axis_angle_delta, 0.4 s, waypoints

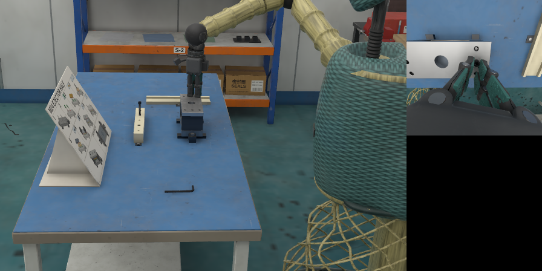R 659 -309 133, 0 0 -100, -7 -100 0, 12. Base. Camera 320 1801 922, 13 -90 -42, -99 -16 3

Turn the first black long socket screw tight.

position: 0.0 0.2 0.1; rotation: 0.01 0.00 -1.00 4.7; gripper: 0.0
base: 0.0 0.0 0.0
